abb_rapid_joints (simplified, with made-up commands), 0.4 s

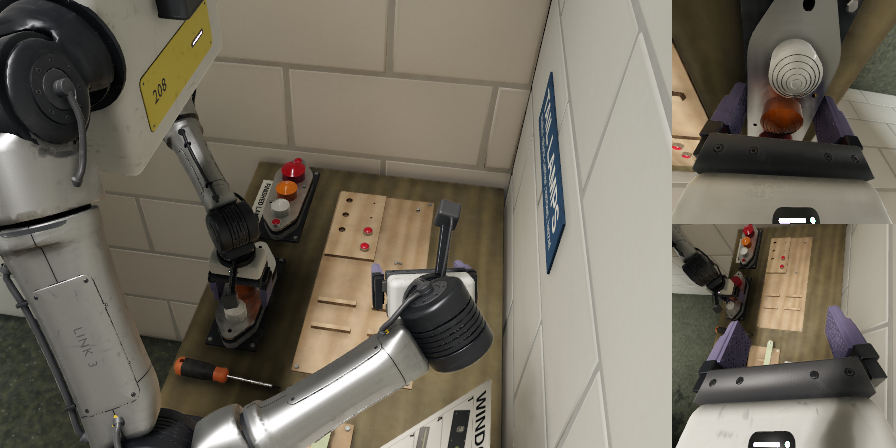R joints 20 30 -27 110 -91 86 -61, 407 -102 379, -21 80 -56, 97 25 -1, 94. L joints -29 16 -43 102 -9 -70 -41, 75 95 45, -1 -1 -100, -100 -1 1, 82. Torso joints 692. Camera 423 -656 1010, -15 70 -70, 98 20 -1
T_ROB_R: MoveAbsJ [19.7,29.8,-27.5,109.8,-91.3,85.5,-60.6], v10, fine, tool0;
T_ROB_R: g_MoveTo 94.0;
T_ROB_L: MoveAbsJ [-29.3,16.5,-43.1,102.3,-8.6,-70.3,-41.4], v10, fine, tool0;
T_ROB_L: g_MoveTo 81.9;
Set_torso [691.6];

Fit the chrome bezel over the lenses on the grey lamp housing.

T_ROB_L: MoveAbsJ [-29.1,16.3,-43.1,101.6,-8.8,-69.8,-41.3], v10, fine, tool0;
T_ROB_L: g_MoveTo 92.9;
